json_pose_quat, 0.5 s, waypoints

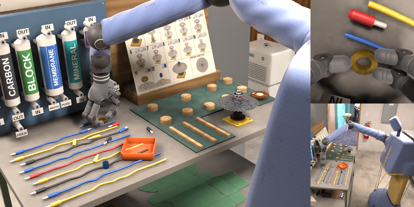R 976 -177 824, 13 -2 -99, -7 100 -3, 30, tips 0 -27 158, 15 26 159, -15 26 160. Camera -172 675 1521, 65 -64 -41, -72 -69 -5
{"arm": {"position": [0.976, -0.177, 0.824], "rotation": [0.064, -0.037, 0.997, -0.014], "gripper": 0.030, "thumb": [0.000, -0.027, 0.158], "index": [0.015, 0.026, 0.159], "middle": [-0.015, 0.026, 0.160]}}

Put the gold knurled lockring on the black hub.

{"arm": {"position": [0.922, -0.208, 0.925], "rotation": [0.057, -0.294, 0.953, -0.032], "gripper": 0.015, "thumb": [0.000, -0.021, 0.155], "index": [0.015, 0.020, 0.157], "middle": [-0.015, 0.021, 0.158]}}
